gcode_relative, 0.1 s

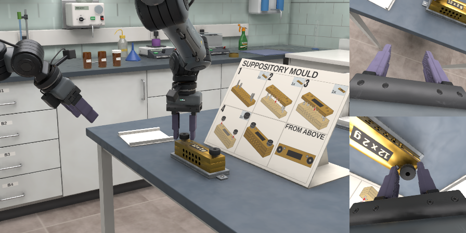R 537 -103 70, 0 0 -100, -37 93 0, 37. L 302 56 160, 64 -17 -74, -26 -97 0, 64. Base. Camera -487 -761 438, 80 54 -25, 56 -83 0

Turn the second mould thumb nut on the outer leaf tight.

T1 G91 G1 X-0.2 Y-0.3 Z-0.3 A-0.1 B-0.1 C11.3 S37.3
